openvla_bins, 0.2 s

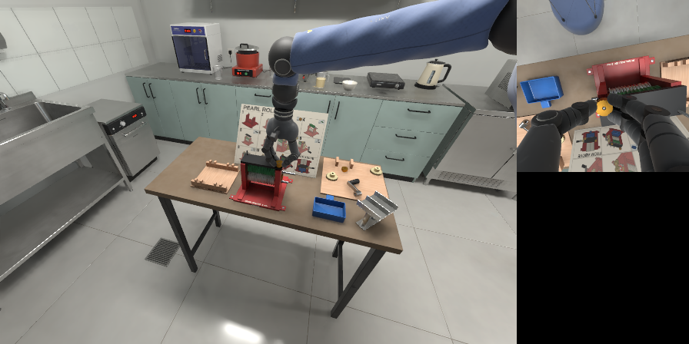R 81 -40 770, 0 77 64, -87 -32 39, 15, tips 0 -20 176, 15 17 176, -15 19 177. Base. Head 2 39. Camera 649, 0 -77 -63

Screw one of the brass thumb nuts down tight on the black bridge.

127 128 128 128 184 176 1 128 128 128 128 128 128 128 128 128 128 128 128 128 128
